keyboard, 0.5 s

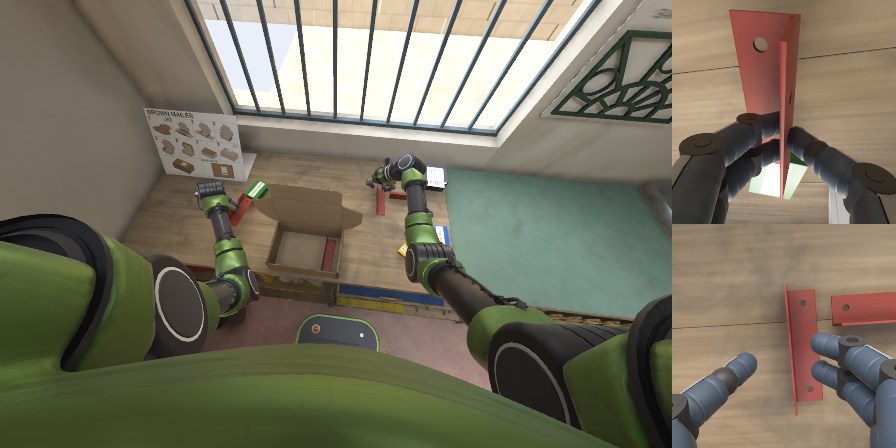R 193 785 601, 4 94 33, 100 -1 -9, 38, tips 0 -28 145, 12 27 147, -12 27 147. L -434 819 517, 16 96 24, -93 7 36, 0, tips 0 9 145, 12 -5 146, -12 -5 147. Base. Camera 900, 0 88 47, 100 0 0

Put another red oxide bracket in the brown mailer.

R> d2 f1 w1 L> d2 w1 B 1 0 0.0
